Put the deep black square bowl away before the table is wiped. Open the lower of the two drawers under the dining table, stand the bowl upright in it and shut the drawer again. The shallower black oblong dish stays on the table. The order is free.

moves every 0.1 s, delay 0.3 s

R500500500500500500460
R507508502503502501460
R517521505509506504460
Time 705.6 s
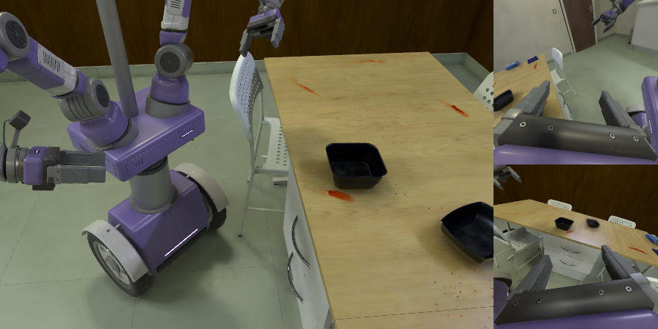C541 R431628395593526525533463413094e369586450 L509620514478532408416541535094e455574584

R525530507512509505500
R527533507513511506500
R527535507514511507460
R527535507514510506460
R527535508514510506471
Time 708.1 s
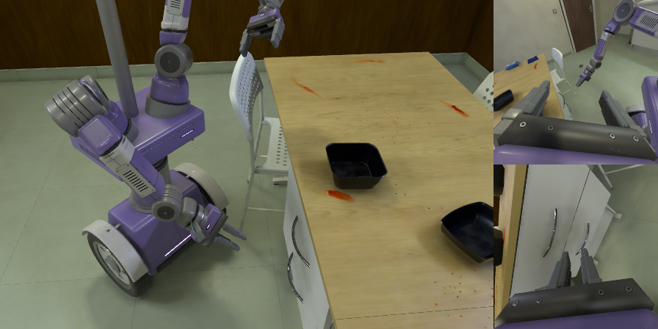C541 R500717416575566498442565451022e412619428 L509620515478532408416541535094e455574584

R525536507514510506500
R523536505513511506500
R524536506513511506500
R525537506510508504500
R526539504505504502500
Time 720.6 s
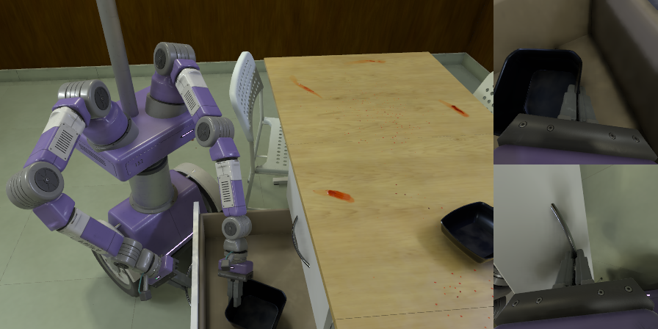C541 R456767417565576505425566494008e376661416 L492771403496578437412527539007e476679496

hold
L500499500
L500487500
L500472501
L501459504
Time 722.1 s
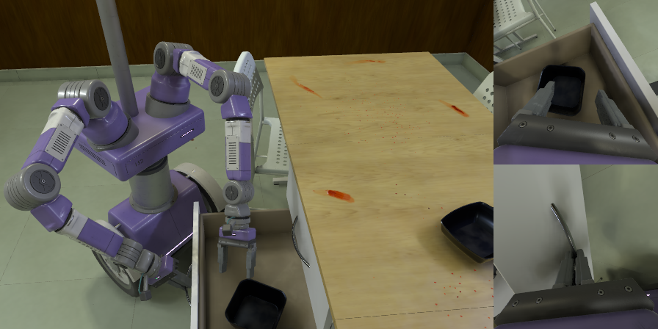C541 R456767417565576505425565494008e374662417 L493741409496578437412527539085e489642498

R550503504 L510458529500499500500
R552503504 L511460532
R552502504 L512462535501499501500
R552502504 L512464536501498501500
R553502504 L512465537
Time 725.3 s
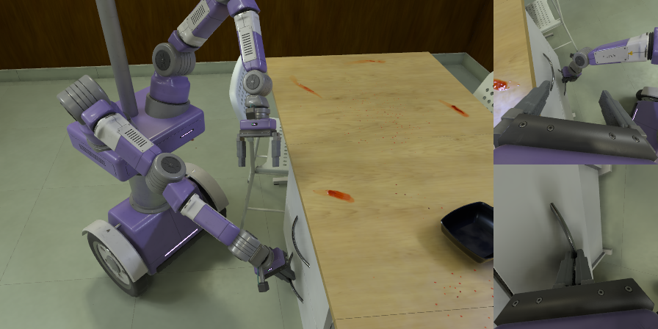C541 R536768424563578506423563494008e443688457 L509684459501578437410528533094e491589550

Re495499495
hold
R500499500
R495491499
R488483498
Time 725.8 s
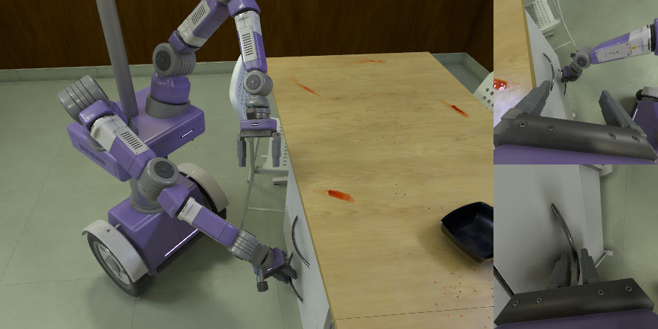C541 R536767423564577505424564494022e439687450 L510684459500578437410528533094e491590550

R480476498
R477468500500500500540
R476462499500500500540
R478460498500500500540
R480459498500500501540
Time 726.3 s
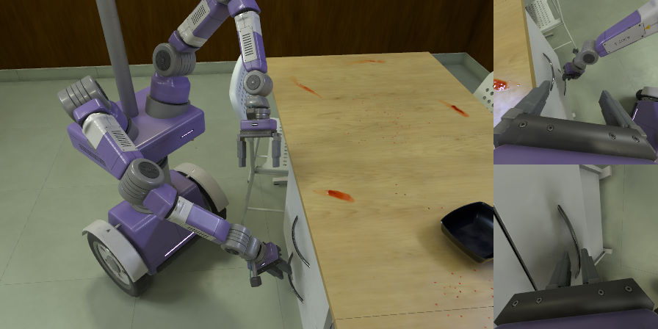C541 R530759423564576505424565494022e432676437 L510684459500578437410528533094e491590550

R482458499501499501540
R484460500501499500536
R485465499
R491477500500500500500
hold
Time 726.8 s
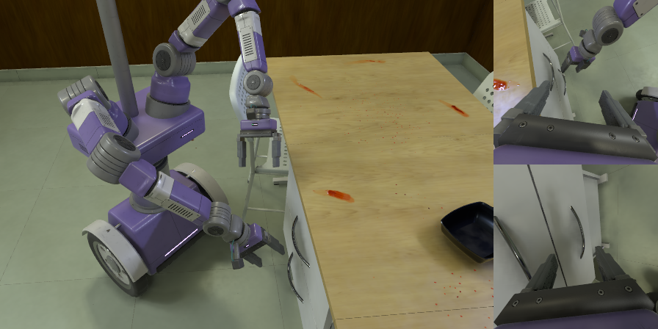C541 R518737422564577505424564494079e423648426 L510684459500578437410528533094e491590550

hold
hold
hold
R500500500
hold
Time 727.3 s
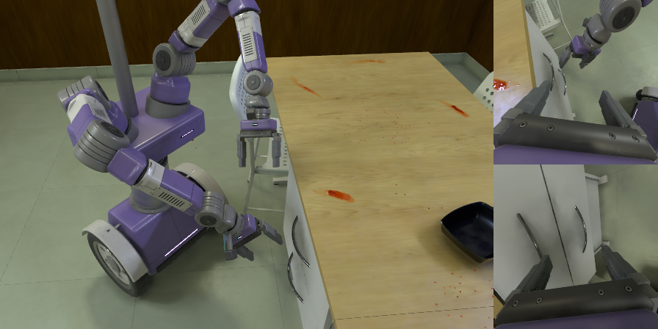C541 R515729422564577505424564494094e418638425 L510684459500578437410528533094e491590550

hold
hold
hold
hold
hold
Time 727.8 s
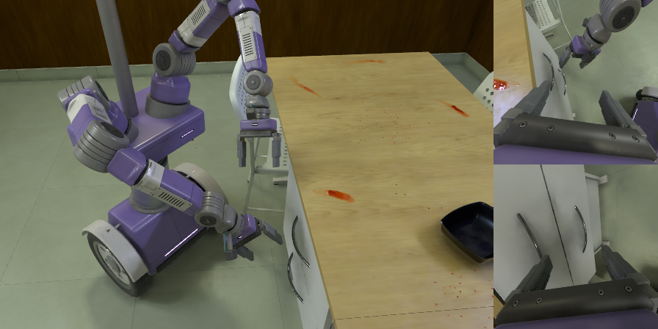C541 R515729422564577505424564494094e418638425 L510684459500578437410528533094e491590550

hold
hold
hold
hold
hold
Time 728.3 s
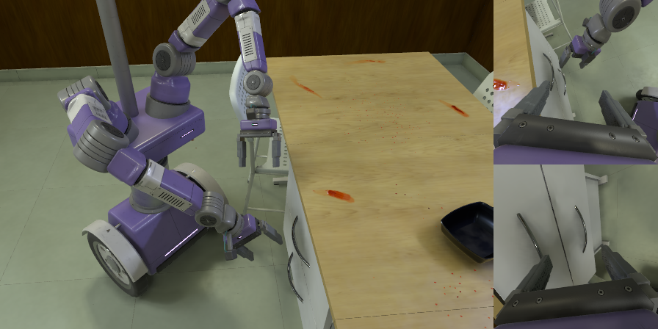C541 R515729422564577505424564494094e418638425 L510684459500578437410528533094e491590550

done
